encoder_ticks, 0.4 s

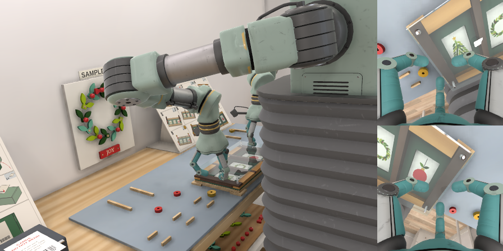R joints 82 52 -116 127 -135 72 -28, 356 -210 54, 2 13 -99, 0 -99 -13, 46, tips 0 -31 133, 27 16 133, -27 16 133. L joints 82 28 -115 123 -136 75 -9, 359 70 53, 1 -13 -99, 1 -99 13, 46, tips 0 31 133, 27 -16 133, -27 -16 133. Torso joints 428. Base. Camera -163 847 492, 59 -75 -28, -80 -59 -9
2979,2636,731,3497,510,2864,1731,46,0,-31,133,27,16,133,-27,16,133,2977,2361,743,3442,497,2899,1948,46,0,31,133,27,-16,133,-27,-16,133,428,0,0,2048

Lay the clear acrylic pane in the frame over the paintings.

2966,2625,733,3490,499,2854,1739,31,0,-31,133,25,6,130,-26,5,129,2963,2355,743,3436,479,2889,1955,32,0,31,133,27,-5,131,-27,-7,131,428,0,0,2048
